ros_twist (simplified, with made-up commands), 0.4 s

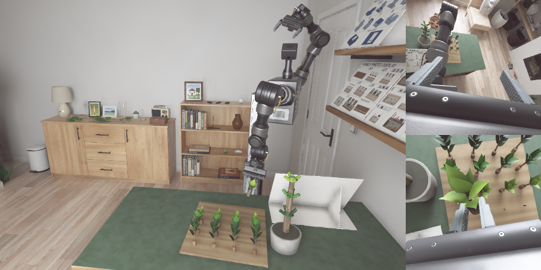R 6 -677 999, -5 -52 -85, -95 -23 20, 21. L 30 -176 1772, -32 -74 -59, -93 13 35, 110. Base. Camera 248 -1785 1627, -39 87 -29, 91 41 1

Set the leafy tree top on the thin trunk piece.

right_twist: {linear: {x: 0.140, y: -0.070, z: 0.215}, angular: {x: 0.12, y: -0.31, z: 1.18}}
right_gripper: {position: 0.000}
left_twist: {linear: {x: 0.000, y: 0.000, z: 0.000}, angular: {x: 0.00, y: 0.00, z: 0.00}}
left_gripper: {position: 0.110}
cmd_vel: {linear: {x: 0.000, y: 0.000}, angular: {z: 0.000}}
